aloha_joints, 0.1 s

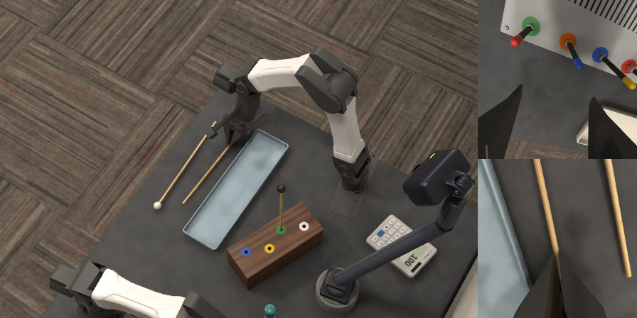R joints -9 14 118 43 77 93, 397 -273 15, 12 21 -97, 97 -21 8, 5. L joints 2 22 79 78 93 2, 393 297 115, 2 5 -100, -1 100 5, 75. Camera -100 644 1826, 22 -43 -88, -92 -40 -4
[0.029, 0.390, 1.380, 1.353, 1.620, 0.041, 1.00, -0.161, 0.237, 2.057, 0.758, 1.346, 1.625, 0.06]

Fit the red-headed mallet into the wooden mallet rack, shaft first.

[0.029, 0.390, 1.380, 1.353, 1.620, 0.041, 1.00, -0.161, 0.237, 2.057, 0.758, 1.346, 1.625, 0.00]
